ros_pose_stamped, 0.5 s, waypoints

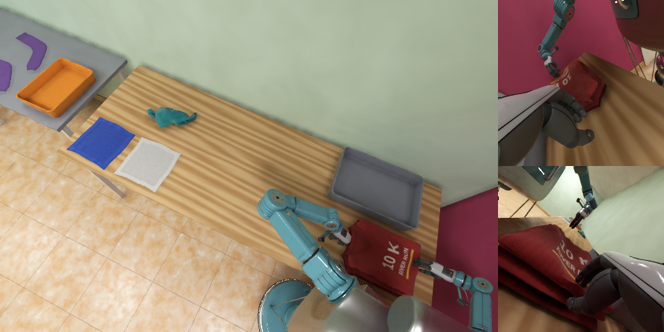R 535 -113 63, -7 36 -93, -18 91 37, 32, tips 15 23 124, 21 70 125, 4 70 125. L 303 250 106, 0 0 -100, -44 90 0, 26, tips 15 -26 124, 21 -68 125, 4 -67 125. Base. Camera -213 437 1296, 35 28 -90, 74 -66 8
right_pose: {position: {x: 0.5354, y: -0.1132, z: 0.0628}, orientation: {x: 0.093, y: -0.978, z: -0.186, w: 0.018}}
right_gripper: {position: 0.0324}
right_thumb: {thumb_x: 0.0154, thumb_y: 0.0229, thumb_z: 0.1244}
right_index: {index_x: 0.0208, index_y: 0.0704, index_z: 0.1255}
right_middle: {middle_x: 0.0043, middle_y: 0.0702, middle_z: 0.1254}
left_pose: {position: {x: 0.3033, y: 0.2501, z: 0.1063}, orientation: {x: -0.225, y: 0.974, z: 0.001, w: 0.000}}
left_gripper: {position: 0.0261}
left_thumb: {thumb_x: 0.0150, thumb_y: -0.0263, thumb_z: 0.1245}
left_index: {index_x: 0.0209, index_y: -0.0676, index_z: 0.1252}
left_middle: {middle_x: 0.0044, middle_y: -0.0673, middle_z: 0.1248}
base: {forward: 0.0000, left: 0.0000, turn_left: 0.000}

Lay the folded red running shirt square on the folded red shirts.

right_pose: {position: {x: 0.5357, y: -0.1189, z: 0.0688}, orientation: {x: 0.098, y: -0.980, z: -0.173, w: 0.016}}
right_gripper: {position: 0.0320}
right_thumb: {thumb_x: 0.0154, thumb_y: 0.0238, thumb_z: 0.1247}
right_index: {index_x: 0.0208, index_y: 0.0702, index_z: 0.1255}
right_middle: {middle_x: 0.0044, middle_y: 0.0700, middle_z: 0.1255}
left_pose: {position: {x: 0.3033, y: 0.2503, z: 0.1062}, orientation: {x: -0.225, y: 0.974, z: 0.001, w: 0.000}}
left_gripper: {position: 0.0259}
left_thumb: {thumb_x: 0.0152, thumb_y: -0.0263, thumb_z: 0.1245}
left_index: {index_x: 0.0209, index_y: -0.0677, index_z: 0.1252}
left_middle: {middle_x: 0.0044, middle_y: -0.0674, middle_z: 0.1248}
base: {forward: -0.0001, left: 0.0003, turn_left: 0.000}
